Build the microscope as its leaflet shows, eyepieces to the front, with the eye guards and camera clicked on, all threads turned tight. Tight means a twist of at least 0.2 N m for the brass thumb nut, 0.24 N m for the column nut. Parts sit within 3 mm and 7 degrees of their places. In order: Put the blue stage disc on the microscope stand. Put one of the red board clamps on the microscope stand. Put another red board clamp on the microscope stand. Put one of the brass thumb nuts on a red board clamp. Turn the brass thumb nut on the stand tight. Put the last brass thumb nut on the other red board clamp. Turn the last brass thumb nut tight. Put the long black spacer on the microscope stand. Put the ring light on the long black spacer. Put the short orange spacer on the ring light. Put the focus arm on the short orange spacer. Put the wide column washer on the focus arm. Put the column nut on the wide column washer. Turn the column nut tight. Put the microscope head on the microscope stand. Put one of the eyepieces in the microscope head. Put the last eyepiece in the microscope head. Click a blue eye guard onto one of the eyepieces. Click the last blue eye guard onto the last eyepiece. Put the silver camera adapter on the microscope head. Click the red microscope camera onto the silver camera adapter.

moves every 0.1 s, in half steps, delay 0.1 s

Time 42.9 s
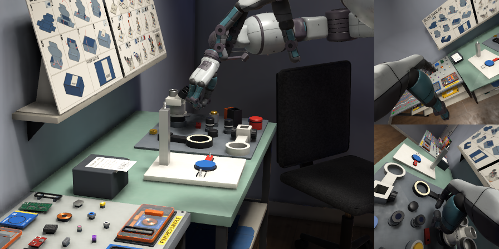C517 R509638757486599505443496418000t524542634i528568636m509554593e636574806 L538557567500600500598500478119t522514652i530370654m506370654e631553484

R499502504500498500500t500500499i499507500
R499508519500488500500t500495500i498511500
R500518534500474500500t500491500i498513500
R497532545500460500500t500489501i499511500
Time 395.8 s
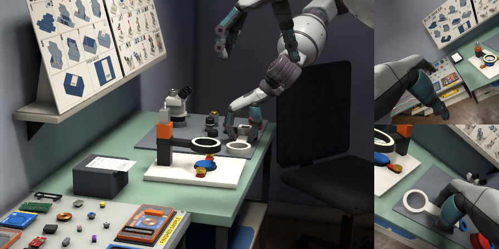C517 R543654726498600501403498525026t521533653i530579655m505579654e629547804 L537557567500600500598500478119t522514652i530370654m506370654e632552484

R480446476500484500500t503533489i499478492m501490496e496466495
R470436463500474500500t504536487i500476491m501489495e487452488
R462432458501464498500t504538486i500474490e486450485
R456428451501456498500e484444481
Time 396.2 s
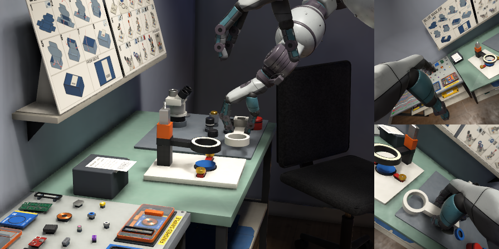C517 R540646722498600500401498517026t521533653i529579655m506579654e629541803 L538557567500600500598500478119t522514652i530370654m506370654e632552484

R451426448500450500500m500488495e480442476
R453430446500448500500e477442471
R453432446500446500500e479464478
R456438448498446499500e476472475
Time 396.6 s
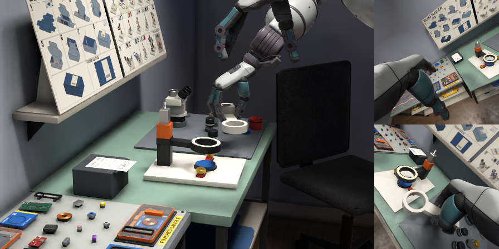C517 R530630711498600501402499481025t520533653i529579655m506580654e624530798 L537557567500600500598500478119t522514652i530370654m506370654e632552484

R455440450498446499500e471468469
R455440450497448500500e467474467
R454442447497450500500e466510475
R454442447498448499500e458542477
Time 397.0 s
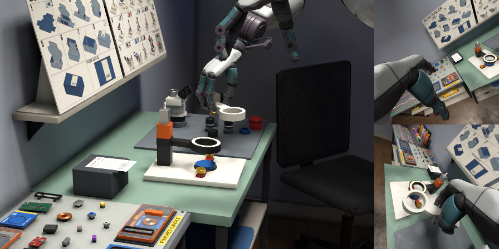C517 R521618700499600500416499446025t520533653i529579655m505580654e618524791 L537557567501600500598499478119t522514652i530370654m506370654e632552484

R453446446500446500500e449554471
R448442443499446502500e442546458
R446444439500448500500e432542444
R442444433500450500500e427532427
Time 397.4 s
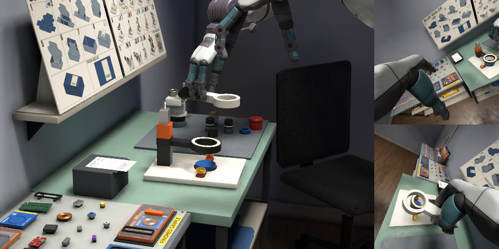C517 R511607689499600499441499419025t520533653i529579655m505579654e608533785 L537557567500600500598499478119t522514652i530370654m506370654e632552484

R441452431500452500500e423528415
R445470436500460500500e432522414 Le503498500
R452492443500470500500e443524422
R466516461499482502500e461522445
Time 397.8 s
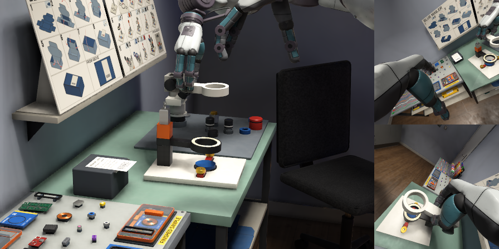C517 R500598676500600499471499404025t520533653i529579655m505580654e593540769 L537557567501600500598499478119t522514652i530370654m506370654e631553484

R484550481e480532473
R494552495e491524491
R500546500
R502526501
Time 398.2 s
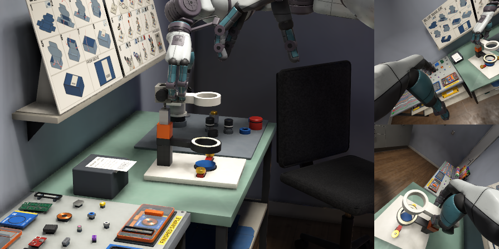C517 R495605670500600498479498402025t520533653i529579655m505580654e588545761 L537557567500600500598500478119t522514652i530370654m506370654e632552484

hold
R500496500
hold
hold
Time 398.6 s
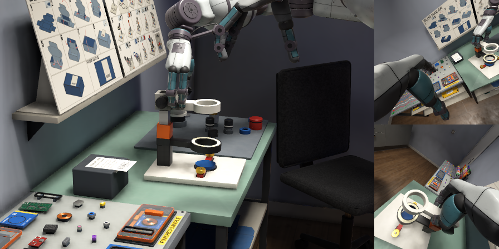C517 R495609670500600498479498402025t520533653i529579655m505580654e588547761 L537557567500600500598500478119t522514652i530370654m506370654e632552484

hold
R500500500
R500502500
R500506500502502501500
R500506500
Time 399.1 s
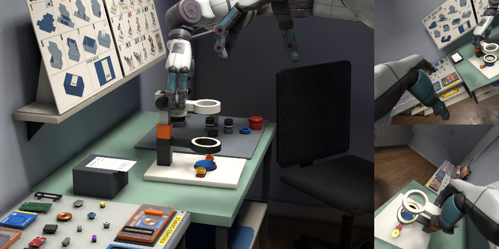C517 R495609670500600498479498402025t520533653i529579655m505580654e588547761 L537557567500600500598500478119t522514652i530370654m506370654e632552484

R502508501
R502508501
R502510501
R500512500
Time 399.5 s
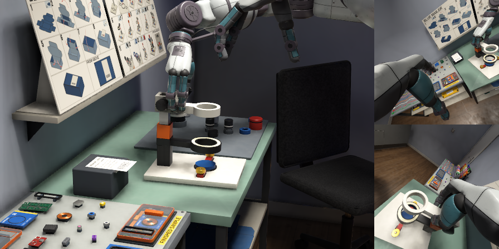C517 R495611670499600499478499402025t520533653i529579655m505580654e588548761 L538557567500600500598500478119t522514652i530370654m506370654e632552484

R500512500
R500510500
R500510500
R500510500
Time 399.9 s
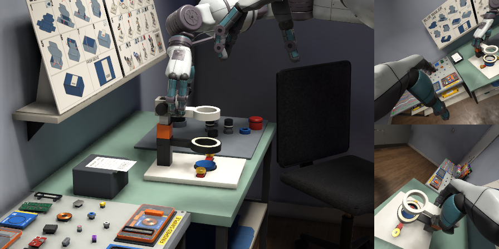C517 R495614670500600499478499402025t520533653i529579655m505580654e588549761 L537557567500600500598499478119t522514652i530370654m506370654e632552484

R500510500
R500508500
R502508501e498498499
R502510501
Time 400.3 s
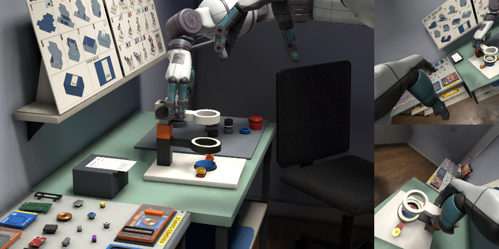C517 R495617670500600499478499402025t520533653i529579655m505579654e588551761 L537557567500600500598500478119t522514652i530370654m506370654e632552484

R500510500
R500510500t506537487i500473490m501489496
R500508500
R500508500
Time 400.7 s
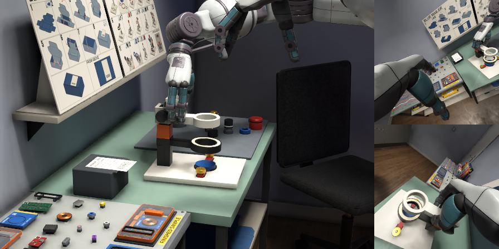C517 R495619670500600499478499402025t520533653i529579655m506580654e588552761 L537557567500600500598500478119t522514652i530370654m506370654e632552484

hold
hold
hold
R500500500t503525493i501482494m500493497
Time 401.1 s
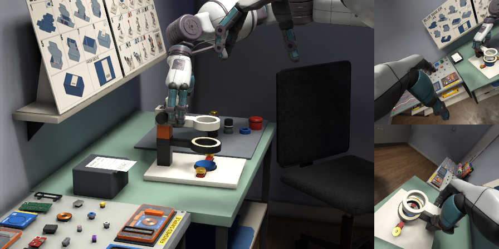C517 R495620670499600499478499402025t520533653i529579655m506580654e588553761 L537557567500600500598500478119t522514652i530370654m506370654e632552484

Rt501506499i500496499m500498499
Rt500499500i499500500m500501500
R502498501i499501500
Ri500501500m500501500
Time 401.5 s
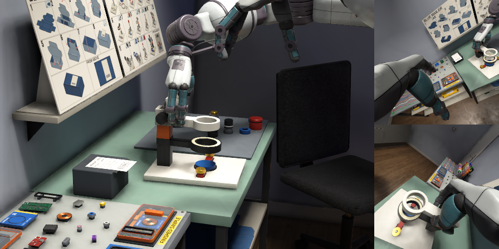C517 R495621670499600499478499402028t521531653i529580655m506580655e587553761 L538557567500600500598500478119t522514652i530370654m506370654e632552484

Rt500500499m500501500
Rt500497500i500503500m500504500
Rt500494500i500508499m500508500
Rt501492500i501511499m500510500
Ri501509500m500508500
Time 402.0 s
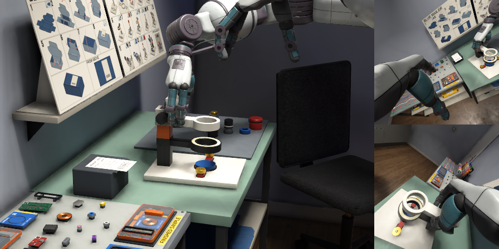C517 R495620670499600499478499402036t520528653i529585655m506586655e588553761 L538557567500600500598500478119t522514652i530370654m506370654e632552484

Rt501497500
hold
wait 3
R500498500
hold
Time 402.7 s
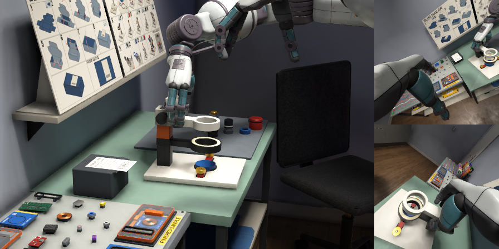C517 R495620670499600499478499402051t521522653i530593655m506594655e588553761 L538557567500600500598500478119t522514652i530370654m506370654e632552484

R500496500
R500494500
R500486500
R500478500
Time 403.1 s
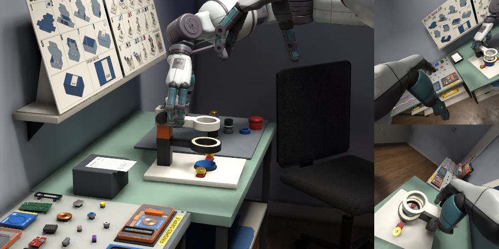C517 R495620670499600499478499402051t521522653i530593655m506594655e588552761 L538557567500600500598500478119t522514652i530370654m506370654e632552484

R500468500e500480500
R500460500e500476500
R498454499e500472497
R500458500
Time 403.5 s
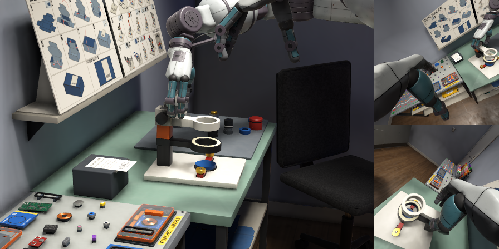C517 R495614670499600499478499402051t521522653i530593655m506594655e588549761 L538557567500600500598500478119t522514652i530370654m506370654e632552484

R500474500
R502494501
hold
hold
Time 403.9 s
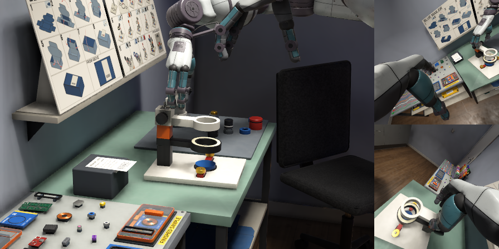C517 R495608670499600499478499402051t521522653i530593655m506594655e588546761 L538557567500600500598500478119t522514652i530370654m506370654e632552484

hold
Rt500495501i499507501m500492496
Rt500483502i497520502m501477481
Rt500472500i494527500m502465459
